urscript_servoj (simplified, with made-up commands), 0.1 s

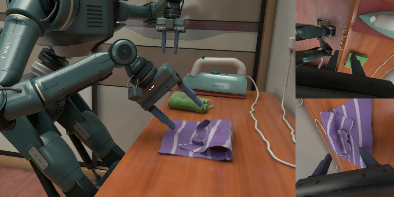R joints 1 43 -11 133 -149 69 -58, 446 -225 785, 71 23 -67, -69 -1 -73, 79. L joints 85 75 -70 137 104 -92 -25, 306 239 897, 2 -17 -99, 100 4 1, 35. Torso joints 267. Base. Camera 546 -934 993, -26 94 -24, 96 27 4
right: servoj([0.0140, 0.7448, -0.1974, 2.3247, -2.6022, 1.2083, -1.0146])
right: rq_move(72)
left: servoj([1.4809, 1.3129, -1.2215, 2.3849, 1.8090, -1.6086, -0.4355])
left: rq_move(175)
set_torso([0.267])
set_base([0.000, 0.000, 0.0000])

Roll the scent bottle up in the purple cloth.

right: servoj([0.2883, 0.7341, -0.2606, 2.2365, -2.3620, 1.5592, -0.9754])
right: rq_move(71)
set_base([0.000, 0.000, -0.0001])
